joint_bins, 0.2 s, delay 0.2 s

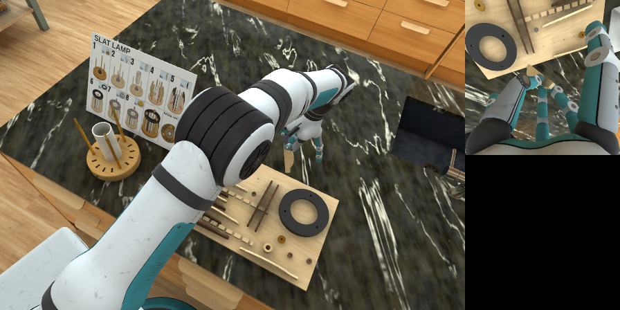R joints 0 54 65 11 65 -40, 726 45 236, -7 17 -98, 82 57 4, 4, tips 0 -9 147, 96 -31 142, 6 8 148, -7 9 147, -94 -30 143. Torso joints 913. Base. Camera 190 -143 954, 45 32 -83, 66 -75 7

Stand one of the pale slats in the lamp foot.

114 120 139 122 140 92 0 128 128 128 128 128 128 128 128 128 128 128 128 128 128 128 128 128 128 128
